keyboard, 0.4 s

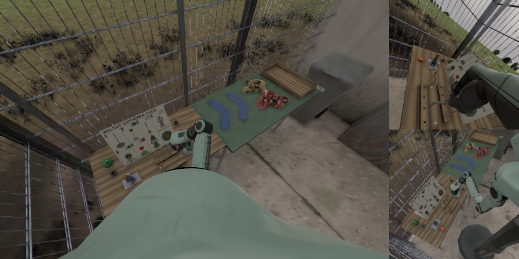R -105 784 384, -12 99 -1, -99 -12 8, 0, tips 19 49 148, 22 66 150, 8 53 77, -14 50 69. Base. Camera 979, 0 83 56, 100 0 0

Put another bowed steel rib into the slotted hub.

> d79 r30 w49 e21 middle 0 1 -1 ring 0 1 -2
